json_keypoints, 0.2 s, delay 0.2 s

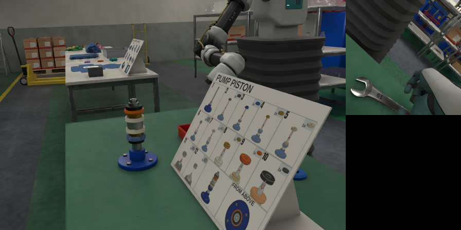R 321 -368 841, -2 11 -99, -17 98 11, 18, tips 16 24 106, 17 70 108, 6 43 74, -10 40 66, -21 39 60. Base. Camera 1293 -947 1209, -92 28 -29, 30 95 -4
{"arm": {"points": [323.4, -381.2, 960.7, 324.3, -386.9, 839.3, 318.1, -350.0, 843.4], "thumb": [16.4, 23.9, 106.5], "index": [17.2, 69.7, 107.9], "middle": [6.4, 43.4, 74.3], "ring": [-9.8, 40.1, 65.9], "little": [-21.1, 39.0, 59.8]}, "base": [0.0, 0.0, 0.000]}

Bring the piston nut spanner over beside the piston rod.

{"arm": {"points": [332.3, -372.7, 914.3, 332.6, -379.3, 793.0, 325.9, -342.4, 796.8], "index": [17.2, 69.1, 108.1], "middle": [6.4, 43.3, 74.3], "ring": [-9.6, 40.2, 66.2], "little": [-20.4, 39.0, 59.8]}, "base": [0.1, 0.0, 0.000]}
